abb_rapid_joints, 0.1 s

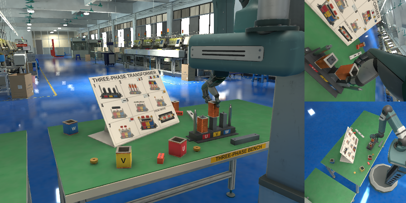R joints 35 54 135 -50 -32, 388 -234 154, -7 -34 -94, 99 -17 -1, 34, tips 17 19 125, 21 68 125, 5 68 125. Torso joints 860. Base. Camera -301 635 416, 78 -59 -23, -61 -79 -1
MoveAbsJ [34.8,54.2,134.9,-50.0,-32.1], vmax, fine, tool0;
g_MoveTo 34.2;
Set_thumb [16.6,19.1,124.6];
Set_index [21.1,68.5,125.3];
Set_middle [4.6,68.2,125.4];
Set_torso [860.0];
Set_base [0.0,0.0,0.0];

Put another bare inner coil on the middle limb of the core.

MoveAbsJ [34.8,58.1,132.7,-51.7,-32.1], vmax, fine, tool0;
g_MoveTo 19.5;
Set_thumb [16.7,39.9,119.7];
Set_index [20.8,56.0,121.5];
Set_middle [4.7,59.9,122.5];
